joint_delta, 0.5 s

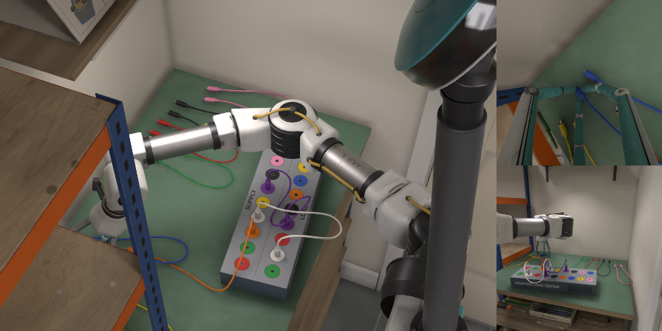R joints 93 32 -87 70 -102 67 18, 771 -88 12, 36 15 -92, -85 -34 -39, 13, tips 0 -15 197, 10 6 197, -11 6 197. Torso joints 242. Base. Camera 89 587 1486, 24 -56 -79, -92 -39 -1

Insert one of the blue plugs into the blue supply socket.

R500539506571459451543487t500507498i492495497m508495497 B500500500
